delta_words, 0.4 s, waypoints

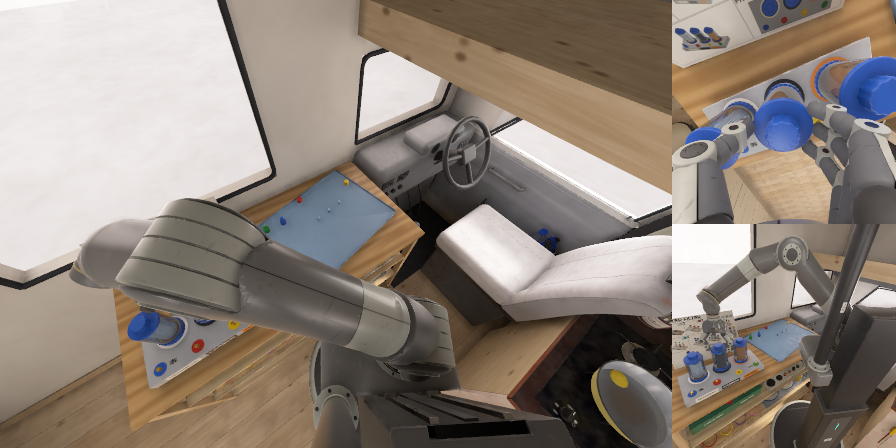R -463 696 183, -2 100 1, 99 1 15, 77, tips 0 -52 176, 30 38 178, 0 49 178, -30 38 178. Base. Camera 897, 0 84 55, 100 0 0

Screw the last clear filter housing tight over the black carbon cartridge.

R down 4 ccw 10 open 3t500498500i500502500m500502500r500502500 B500500500
